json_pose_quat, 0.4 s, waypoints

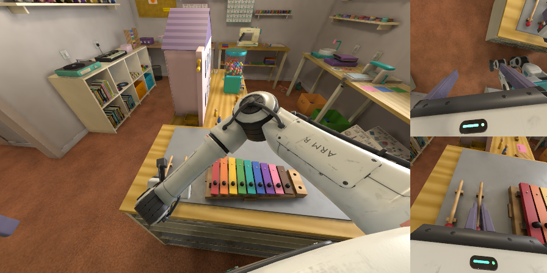R 460 4 31, 67 -24 -71, -34 -94 0, 10. L 294 373 259, 0 0 -100, 0 -100 0, 128. Base. Head -14 44. Camera 150 -20 539, 70 -17 -70, -24 -97 0
{"right": {"position": [0.460, 0.004, 0.031], "rotation": [0.066, 0.910, -0.160, 0.377], "gripper": 0.010}, "left": {"position": [0.294, 0.373, 0.259], "rotation": [0.000, 1.000, 0.000, 0.000], "gripper": 0.128}, "base": [0.000, 0.000, 0.000], "head": [-0.244, 0.768]}

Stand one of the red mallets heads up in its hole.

{"right": {"position": [0.414, -0.120, 0.118], "rotation": [0.025, 0.976, -0.145, 0.160], "gripper": 0.000}}
